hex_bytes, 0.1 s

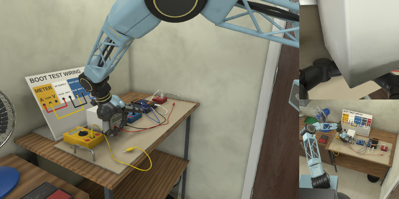R -127 412 819, 26 90 34, 54 -43 73, 3, tips 0 -16 158, 30 126 155, 0 11 160, -30 123 159. Base. Camera 452, 0 32 95, 100 0 0

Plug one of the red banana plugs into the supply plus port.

80D800802800800800FFF800800800800800800800800800800800800800800800
